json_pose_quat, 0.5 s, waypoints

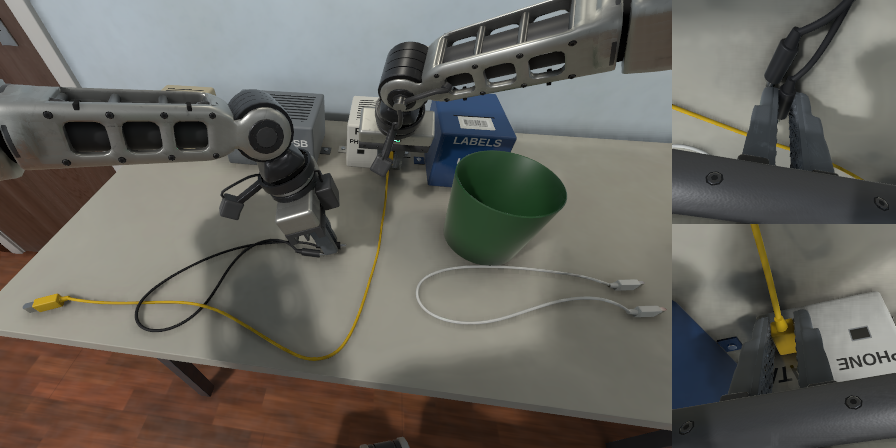R 578 -185 841, 42 -12 -90, 28 96 0, 17. L 417 -49 820, -5 -34 -94, 99 -12 0, 11. Base. Head -9 47. Camera 119 -13 1187, 67 -11 -74, -16 -99 0
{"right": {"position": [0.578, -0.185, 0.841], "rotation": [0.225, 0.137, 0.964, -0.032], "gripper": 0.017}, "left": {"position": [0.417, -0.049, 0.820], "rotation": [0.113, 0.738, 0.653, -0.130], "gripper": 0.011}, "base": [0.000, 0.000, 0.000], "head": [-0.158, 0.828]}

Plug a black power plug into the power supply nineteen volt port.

{"right": {"position": [0.569, -0.186, 0.857], "rotation": [0.222, 0.138, 0.965, -0.032], "gripper": 0.028}, "left": {"position": [0.472, 0.018, 0.858], "rotation": [0.108, 0.644, 0.750, -0.105], "gripper": 0.000}, "head": [-0.157, 0.826]}
